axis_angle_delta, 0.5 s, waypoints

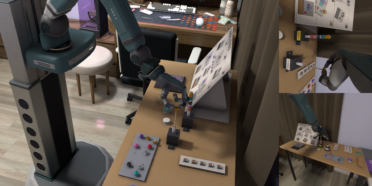R 658 -124 165, 39 -59 -71, 84 55 0, 3, tips 18 33 106, 18 59 108, 6 44 67. Camera 866 -936 828, -33 74 -58, 91 41 1

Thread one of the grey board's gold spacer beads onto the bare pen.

position: 0.0 0.0 -3.6; gripper: 0.1; thumb: -0.1 0.1 -0.1; index: 0.0 -0.2 -0.1; middle: 0.0 0.0 -0.1
